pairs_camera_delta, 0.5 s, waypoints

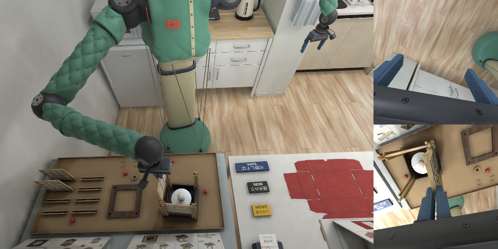R -108 198 796, 3 57 82, -100 -5 7, 5. L 806 -489 1322, 3 57 82, -97 21 -11, 110. Base. Camera 1146, -3 -57 -82

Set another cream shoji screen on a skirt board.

R: position x=+2 y=+49 z=+70 rotation rx=+0.0 ry=+0.1 rz=+0.0 grip=-5 | L: position x=+0 y=+0 z=+0 | base forward=+0 left=+0 turn_left=+0.0
